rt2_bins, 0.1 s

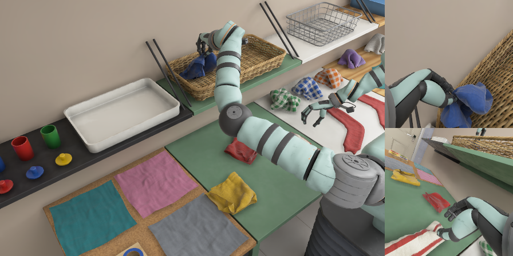R 464 -193 130, 1 35 -94, 75 62 24, 28, tips 13 19 105, 18 59 105, 3 60 106. L 734 144 453, 39 -1 -92, -92 1 -39, 0, tips 13 -32 104, 17 -44 104, 4 -43 104. Base. Camera -146 796 1028, 64 -42 -65, -58 -81 -4

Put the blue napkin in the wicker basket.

0 128 128 128 128 128 128 166 128 128 128 128 128 128 128 128 128 126 128 127 127 131 129 255 128 128 128 128 128 128 128 128 128 128 128 128
